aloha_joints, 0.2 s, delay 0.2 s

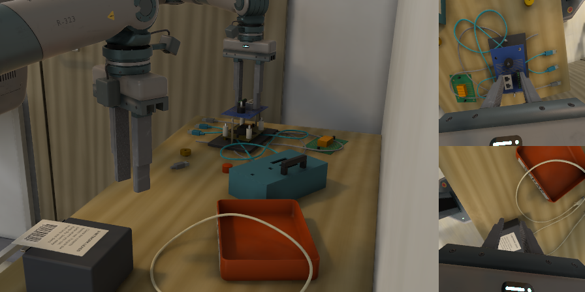R joints 92 40 -81 111 95 -99 8, 561 -186 142, -1 0 -100, 89 -46 -1, 42. L joints 108 69 -110 106 96 -86 -60, 543 457 100, 0 0 -100, -99 11 0, 41. Torso joints 680. Base. Camera 944 -843 466, -32 88 -34, 94 35 2
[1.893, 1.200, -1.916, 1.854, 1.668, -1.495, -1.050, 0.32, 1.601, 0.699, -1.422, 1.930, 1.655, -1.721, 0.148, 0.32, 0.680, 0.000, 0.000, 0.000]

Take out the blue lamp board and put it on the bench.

[1.927, 1.083, -1.885, 1.950, 1.725, -1.514, -0.844, 0.27, 1.598, 0.700, -1.423, 1.930, 1.652, -1.719, 0.147, 0.32, 0.682, 0.000, 0.000, 0.000]
